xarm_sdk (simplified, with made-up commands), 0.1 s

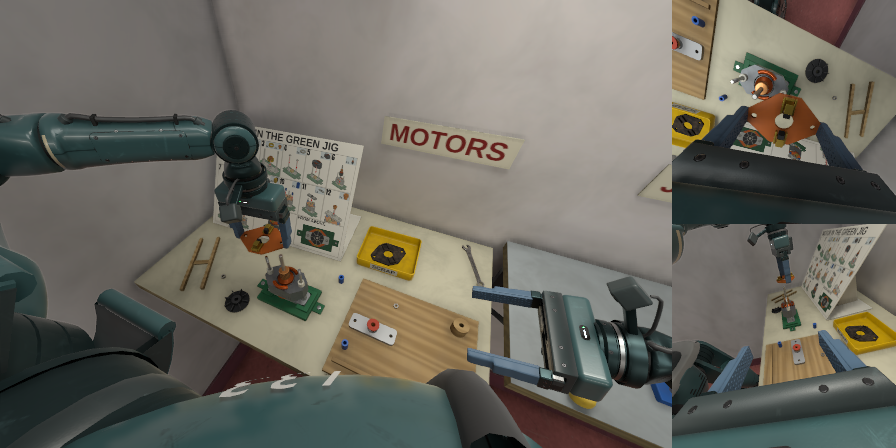R 339 -85 200, 1 95 -31, 100 -1 0, 92. L 370 315 176, -1 0 -100, -16 99 0, 95. Base. Head 24 44. Camera 104 34 554, 66 29 -69, 41 -91 0
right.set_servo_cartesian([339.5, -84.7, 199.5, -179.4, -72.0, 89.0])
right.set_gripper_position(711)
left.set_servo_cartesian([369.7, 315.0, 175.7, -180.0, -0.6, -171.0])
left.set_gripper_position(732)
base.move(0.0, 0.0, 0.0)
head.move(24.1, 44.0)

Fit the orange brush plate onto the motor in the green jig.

right.set_servo_cartesian([339.7, -84.8, 199.3, -179.4, -72.0, 89.0])
left.set_servo_cartesian([358.7, 278.3, 185.7, -180.0, -0.6, -177.0])
left.set_gripper_position(659)
base.move(0.1, 0.0, 0.0)
head.move(24.1, 43.9)
